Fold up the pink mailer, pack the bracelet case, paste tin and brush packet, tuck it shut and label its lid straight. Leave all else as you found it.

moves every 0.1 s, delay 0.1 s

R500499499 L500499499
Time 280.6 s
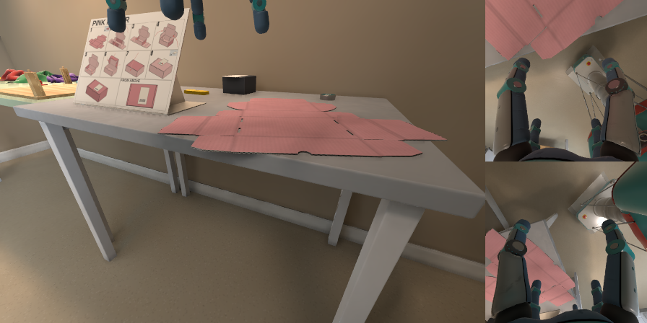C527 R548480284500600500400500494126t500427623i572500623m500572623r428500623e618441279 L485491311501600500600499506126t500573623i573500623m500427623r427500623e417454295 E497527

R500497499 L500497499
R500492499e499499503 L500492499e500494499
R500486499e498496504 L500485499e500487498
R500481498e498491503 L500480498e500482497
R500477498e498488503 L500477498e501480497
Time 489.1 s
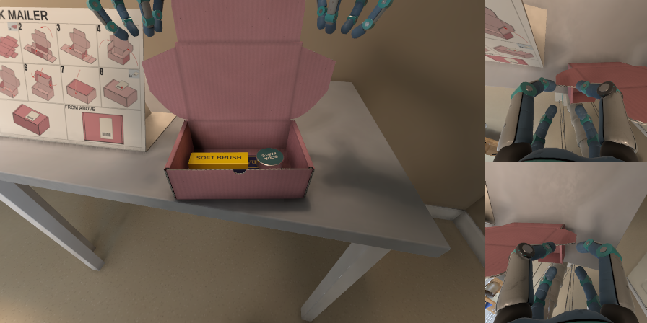C542 R539513349486599498570509430046t500470623i530500623m500529624r470500623e596467298 L456513348514599499569491572045t500529623i529500623m500471623r470500623e405472292 E498542

R499521500i496500501m500494500r506500500 L502519497t500495500i495500500m500505500
R498528500499500500500t500505500i495500500 L502526497499500500500t500495500r505500500
R497528500t500502499m500496499r504500499 L502527497t500498499r502500499
R497527500t500507498i490500497m500490497r509500497 L502526496t500494498i491500497m500509497r509500497
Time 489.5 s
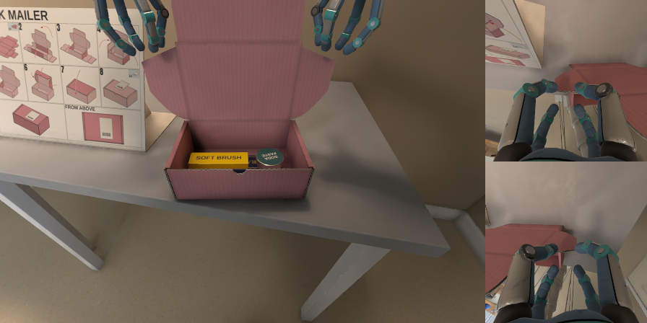C542 R539522349486599497570508429036t500475623i526500623m500524624r475500623e595473298 L457522347514599498569492572036t500524623i525500623m500475623r474500623e405477292 E498542

R498523500500499500500t500501500i498500500m500500499r501500500 L502521496500499500500t500498499i497500499m500503499r503500499
R499513500m500502500 L501512498t500494498i492500497m500508497r508500498
Rm500504501 L500503499500500500500t500502502i503500502m500497502r497500502
R500499499 Lr497500502
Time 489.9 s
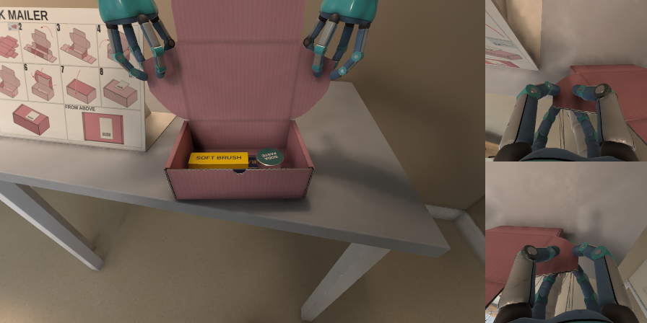C542 R538531350486599497571508430032t500477623i522500623m500522622r478500623e594476298 L458530347514599497569492572026t500520621i519500621m500481621r480500621e405481291 E498542

Rt500504500i496500500m500497501r504500500 Lt500500502i500500502m500500502r500500502
Rt500505500i495500500r505500500 Lt500495500i496500501m500504501r503500501
Rt500505500i495500500m500495500r505500500 Lt500494499i495500500m500505500r505500500
Rt500505500i495500500m500494500r505500500 Lt500494500i494500500m500506500r505500500
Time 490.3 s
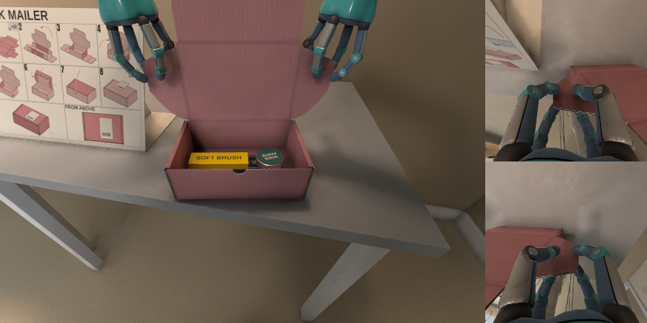C542 R538531350486599497571508430027t500480623i520500623m500521623r480500623e594476298 L458530347514599497569492572025t500519623i520500623m500480624r480500623e405481291 E498542

Rt500505500i495500500m500494500r505500500 Lt500495500i494500500m500506500r506500500
Rt500505500i495500500m500495500r505500500 Lt500495500i494500500m500506500r505500500
Rt500505500i495500500m500494500r506500500 Lt500495500i494500500m500506500r506500500
Rt500505500i494500500m500494500r506500500 Lt500495500i494500500m500506500r506500500
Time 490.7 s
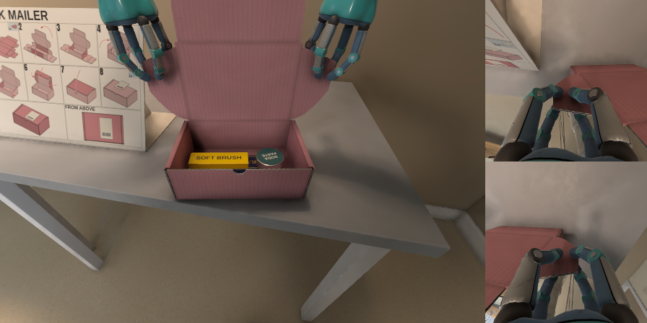C542 R538531350486599497571508430016t500486623i515500623m500515623r485500623e594476298 L458530347514599497569492572013t500513623i514500624m500487624r485500623e405481291 E498542

Rt500505500i494500500m500494500r506500500 Lt500495500i494500500m500506500r506500500
Rt500505500i494500499m500494499r500500499 Lt500494499i493500499m500506499r506500499
Rt500505500i494500499m500493499r499500499 Lt500500499i498500499m500501499r506500499
Rt500503498i495500497m500494497r507500497 Lt500496498i493500496m500508496r506500497
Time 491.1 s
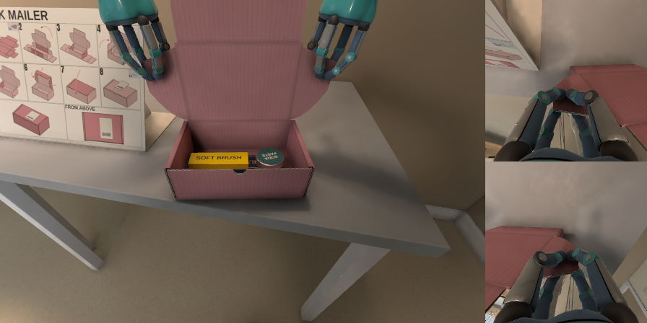C542 R538531350486599497571508430006t500491624i510500624m500510624r488500624e594476298 L458529347514599497569492572005t500509624i509500625m500490625r490500624e405481291 E498542

Rt500507495i488500493m500487492r516500493 Lt500491494i486500491m500515491r513500492
Rt500512492i482500488m500481487r522500488 Lt500485491i479500486m500521486r519500487
Rt500513492i481500487m500480487 Lm500521486r519500487
Rm500481488 Lm500520487
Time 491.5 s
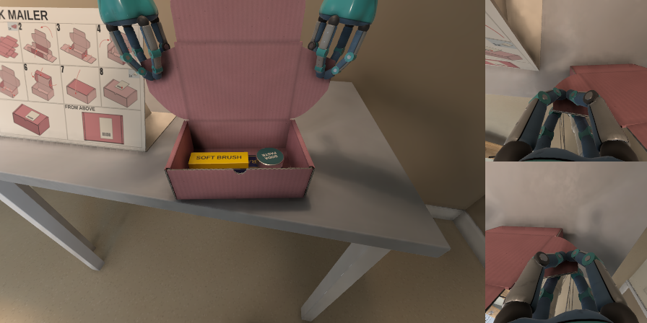C542 R538531350486599497571508430002t500492623i508500623m500508623r492500623e594476298 L458530347514599497569492572002t500508623i508500623m500492623r492500623e405481291 E498542

Rm500482488r518500489
Ri482500488
hold
R500498498500502500500 L500498498500499500500
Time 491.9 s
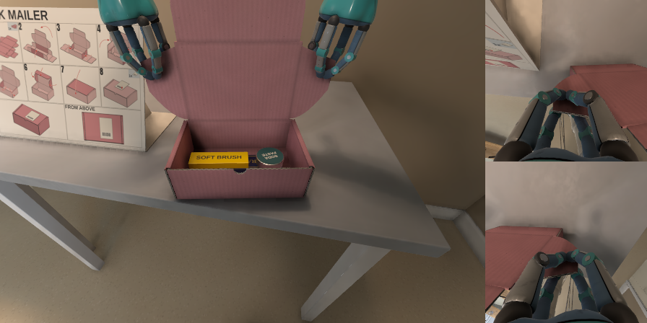C542 R538531350486599497571508430002t500493622i508500622m500508623r492500623e594476298 L458530347514599497569492572002t500508623i508500623m500492623r492500623e405481291 E498542

R500498495500508500500 L501498496500492500500
R500498492500515500500 L501498493501485500500
R499498490500518500500 L502498491501482500500
R498498490500519499500 L502498490501482501500
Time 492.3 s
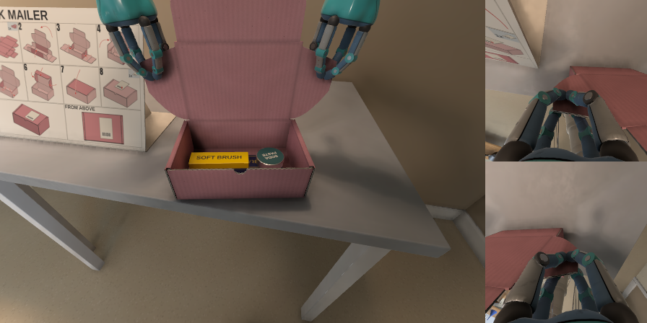C542 R538531348486599499560508420002t500493622i508500623m500508623r492500623e597476297 L458530345514599500557492581002t500508622i508500623m500492623r492500623e402481290 E498542

R498498491501519499500t500510493i484500490m500485490r515500491 L503498491500481501500
R497498491501518500500t500511493i483500489m500483489r517500490 L503498491500481500500
R497498491500518500500t500512492i482500488m500482488r518500489 L504498491501481500500
R496498491500519500500 L504498491501481500500
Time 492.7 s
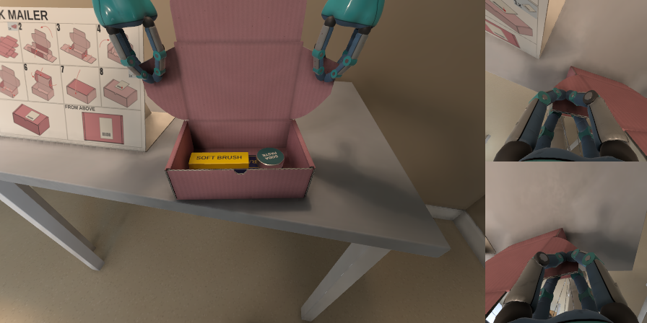C542 R537531344487599504536508407002t500493622i508500623m500508623r492500623e599476296 L459529341513599504533492594002t500508622i508500623m500493623r492500623e400482289 E498542

R495498491500519500500 L505499492501481500500
R495498492500519500500 L506499492500481501500
R494498492500519499500 L506498493500482501500
R494499493500519499500 L507498493501482500500
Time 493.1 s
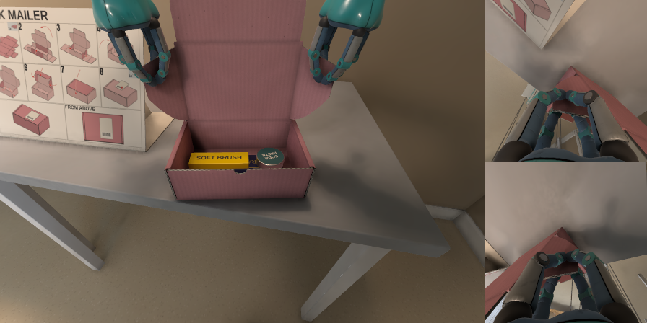C542 R535531341489599507509508401002t500493622i508500623m500508623r492500623e600476295 L460529338510599508506492599002t500508622i508500623m500493623r492500623e399483289 E498542

R493498493500519500500 L507499493501481500500
R493498493500519500500 L507499493501481500500
R493498494501519500500 L508499494500481500500
R493499494501519500500 L508499494500481500500
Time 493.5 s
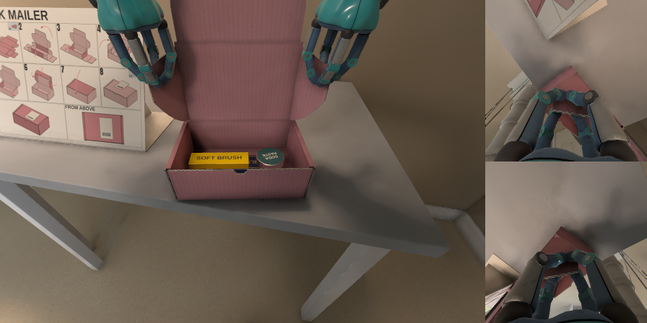C542 R533531339492599511481509402002t500493622i508500623m500508623r492500623e598476296 L463529336508599511478491597002t500508622i508500623m500493623r492500623e400484289 E498542

R493498495500518500500 L508498495501482501500
R492498495500518500500 L508498495501482501500
R492498496500519500500t500508495i487499493m500488493r512499494 L508498496501481500500
R492499496500519500500t500509494i485499491m500486491r514499492e491497504 L508499497501481500500
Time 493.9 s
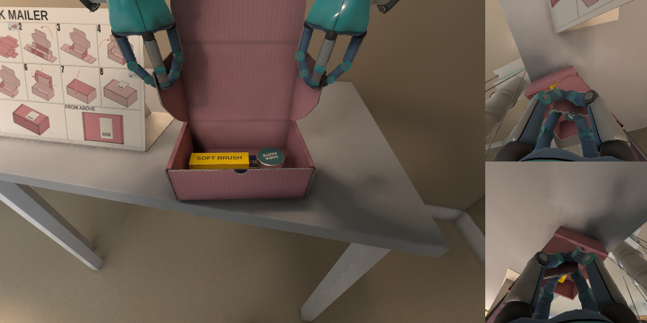C542 R530531337495599513455510411002t500493622i508500622m500508623r492500623e596477297 L466530334504599513453490588002t500508622i508500623m500493623r492500623e403485290 E498542

R492499496501519500500t500508495i487499493m500488493r512499494e490499504 L509499497501481500500
R492499496502518500500i487499492r512499493e491501503 L509499496502482500500m501519488
R492501495503518501500i487499492r512499493 L508500495504483500500
R493502492505516501500t500509495i487499492r512499493 L507502492506484499500
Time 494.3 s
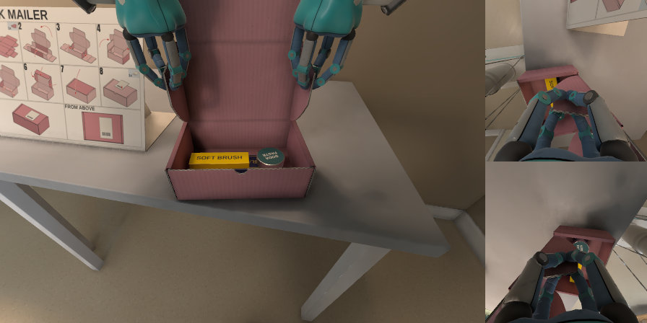C542 R526531336499599516432511427002t500492622i508500623m500508623r492500623e592476298 L470530333500599516430489571002t500508623i508500623m500492623r492500623e407486291 E498542

R495504489508512501500i487499492m501488493r512499494 L506504490509487499500
R497506488511509501500i487499492m501488493r512499494 L504506488511491499500
R499508487512505501500i487499492m501488493r512499494 L502508487512496500500e493514494
R500509486513501501500i486499492m501487493r513499493 L501509486513499500500
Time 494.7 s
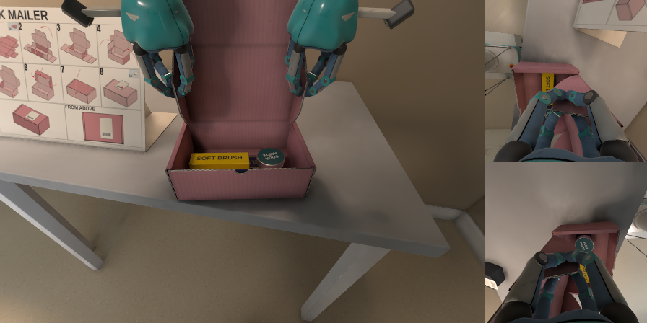C542 R524533332501596529421519441002t500492622i508500623m500508623r492500623e593479298 L472532330498596529419481556002t500508622i508500623m500493623r492500623e405490289 E498542

R500511486513500501500t500511493i484499490m501485491r515499491 L500511487514500500500
R501512487513500500500t500512493i482499489m501483490r517498490 L500512488514501500500m501519488r518501488
R501513488514499500500t500513492i481498488m501482488r517498489 L499513488514502501500m501519488r518501488
R501513489513498500500i481498488m501482488r517498489 L499513489513502501500m501519488r518501488
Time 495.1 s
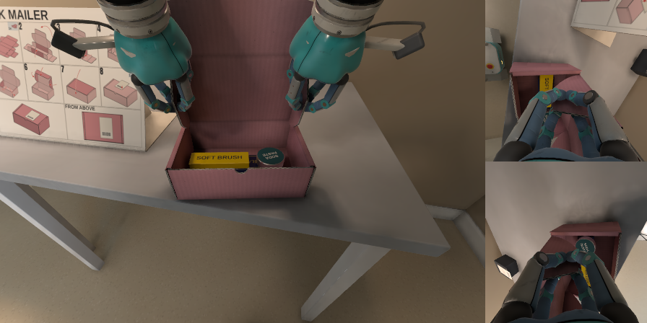C542 R524537327501588547421530446002t500493622i508500622m500508623r492500623e596483296 L472536324498588548419470551002t500508622i508500623m500493623r492500623e402495286 E498542

R501512490512498500500t500512492i481498488m501483488r517498489 L499512491511502501500i480501487m501519488r518501488
R501511492510498499500i481498488m501483489r517498490e499509498 L499511493510502501500i480501487m501519488r518501488
R502510494508498498500i481498488m501483489r517498490 L499510494509502502500i480501487m501519488r518501488
R501508495507499499500i482498488m501483489r517498490 L499509495508502502500i480501487m502519488r518501488
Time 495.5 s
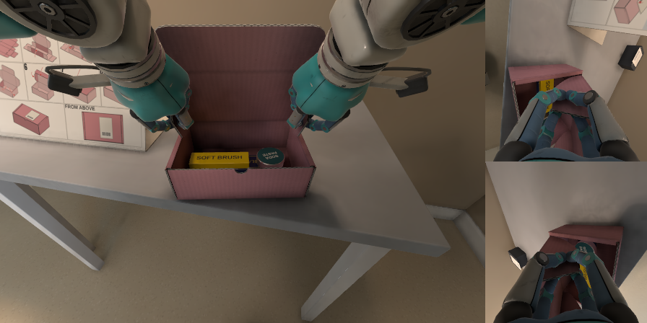C542 R525542323499579562423539449001t500493622i508500622m500508622r492500622e596488295 L471541321499579562421461548002t500508622i508500623m500493623r492500623e400500284 E498542

R501505497505499499500i481498488m501483489r517498490 L499506497i480501487m502519488r518501488
Rt500510494i484498490m501485491r514498492 L499502499501501501500i480501487m502519488r518501488
R500499500500500500500t500509495i486498492m501487493r512498494 Li480501487m502519488r518501488
Rt500510494i484498490m501485491r514498492 Li480501487m502519488r518501488
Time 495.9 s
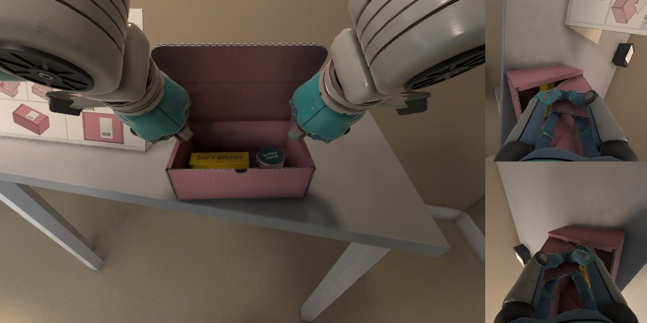C542 R525544323499575567424543451002t500493622i508500623m500508623r492500622e596489295 L471543320499575566423457547002t500508622i508500623m500493623r492500623e400501283 E498542

Rt500509494i485498491m501487492r512498493 Li480501487m502519488r518501488
Rt500505497i492499496m501493496r506499497 Li480501487m502519488r518501488
Rt500501500i499500500m500499500r501500500 Li480501487m502519488r518501488
Rt500499500i501500500m500501500r499500500 Li480501487m502519488r518501488
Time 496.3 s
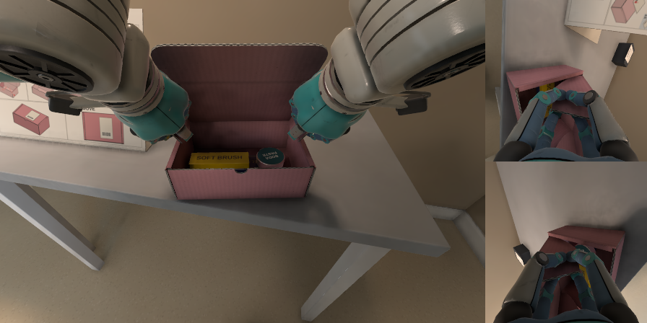C542 R525544322499575566424543451003t500492622i508500623m500508623r491500623e596489295 L471543320499575566423457547002t500508622i508500623m500493623r492500623e400501283 E498542

Rt500497500i503500500m500503500r497500500 Li480501487m502519488r518501488
Rt500496499i504500499m500504499r496500499 Li480501487m502519488r518501488
Rt500492500i508500500m500509500r491500500 Li480501487m502519488r518501488
Rt500490500i509500499r491500500 Li480501487m502519488r518501488
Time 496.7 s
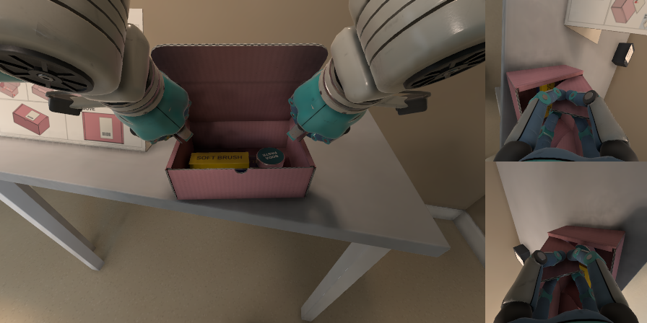C542 R525544323499575566424543451009t500488622i512500623m500511623r488500622e596489295 L471543320499575566423457547002t500508622i508500623m500493623r492500622e400501283 E498542

Rt500494501i509500500r494500501 Lt501488493i480501487m502519488r518501488
Lt501488493i480501487m502519488r518501488
Ri504500500 Lt501488493i480501487m502519488r518501488
R500496496i502500500 Li480501487m502519488r518501488
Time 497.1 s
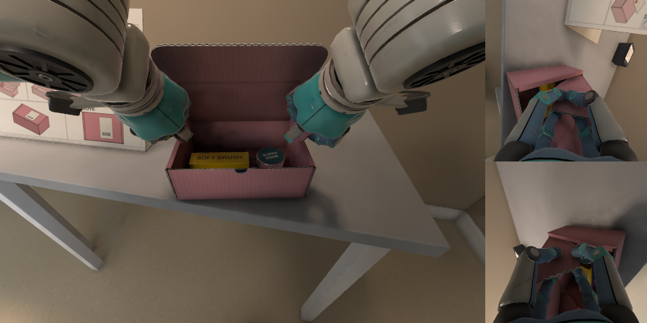C542 R525544323499575566424543451024t500481623i521500623m500518623r481500623e596489295 L471543320499575566423457547002t500508622i508500623m500493623r492500622e400501283 E498542

R500489491i499500500 Lt501488493i480501487m502519488r518501488
R501481485i497500500 Lt501488493i480501487m502519488r518501488
R501475480 Lt501488493i480501487m502519488r518501488
R506475481498499501500t500491500i506500500m500510500r491500500e508486501 L500500500t501488493i480501487m502519488r518501488
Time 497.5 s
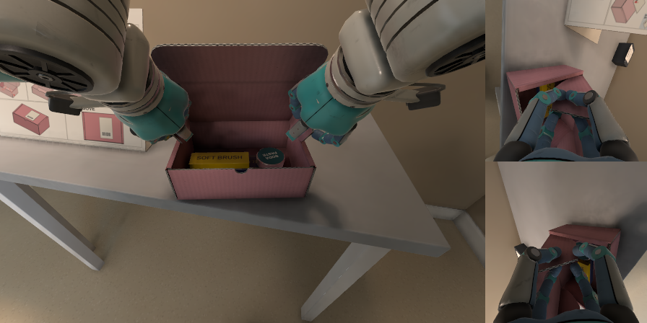C542 R525539318499575566424542451024t500481623i521500623m500519623r481500623e596487295 L471543320499575566423457547002t500508622i508500623m500493623r492500622e400501283 E498542

R517482488493496503500t500483500i516500500m500518500r483500500 Lt501488493i480501487m502519488r518501488
R525486494490494505500t500476500i524500500m500525500r475500500 Lt501487493i480501487m502519488r518501488
R527488496490494506500t500475500i526500500m500526500r473500500 Lt501487493i480501487m502519488r518501488
R526488495490493506500i519500500r479500499 Li480501487m502519488r518501488
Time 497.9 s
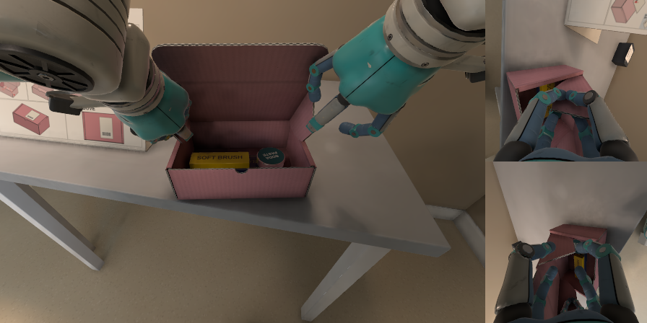C542 R532532313491581558425533442061t500462623i536500623m500537624r464500624e611479289 L471543320499575566423457547002t500508623i508500623m500493623r492500622e400501283 E498542

R525488495490493507500r485500499e543475470 Lt501488492i480501487m502519488r518501488
R518480500490495505500t500498500i503500500m500503499r496500499e530471478 Lt501488492i480501487m502519488r519501488
R504466510489497502500t500492500i509500500m500509500r492500500e507469495 Lt501488492i480501487m502519488r519501488
R492457517488498500500t500483500i516500500m500517500r486500500e491468508 Li480501487m502519488r518501488e500500500
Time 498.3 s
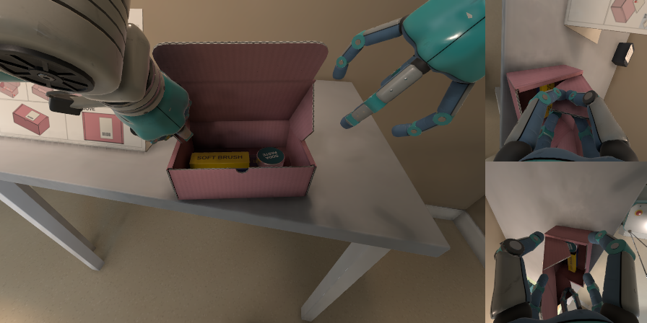C542 R541525313480588544428517433088t500449623i551500623m500550623r448500623e622467281 L471543320499575566423457547002t500508622i508500623m500493623r492500622e400501283 E498542

R487454519487499499500t500481500i520500500m500520500r481500500 Lt501488493i480501487m502519488r518501488
R480462519488499498500i516500499m500516499 Lt501488493i480501487m502518488r518501488
R469475520490499495500t500494500 Lt501488493i480501487m502518488r518501488
R460490521493500493500t500496500i503500500r497500500 Lt501488493i480501487m503518489r518501488
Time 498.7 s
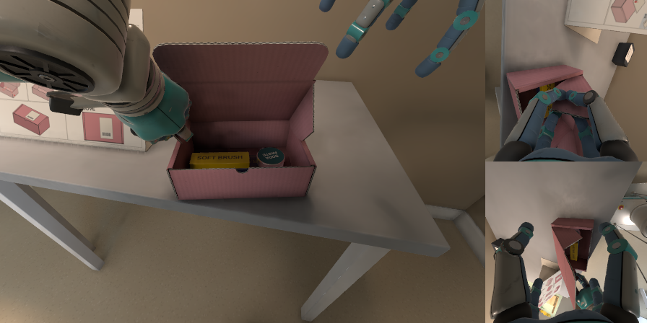C542 R534508321481594527430506429126t500430623i571500623m500571623r429500623e611458290 L471543320499575566423457547002t500508622i508500623m500493623r492500622e400501283 E498542

R455502521495501492500t500498500 Lt501488493i480501487m503518489r518501488
R455508519496501492500 Lt501488493i480501487m503518489r518501488
R456509518497501492500 Lt501487492i480501487m503518488r518501488
R461508516498501493500 Li480501487m503518488r518501488
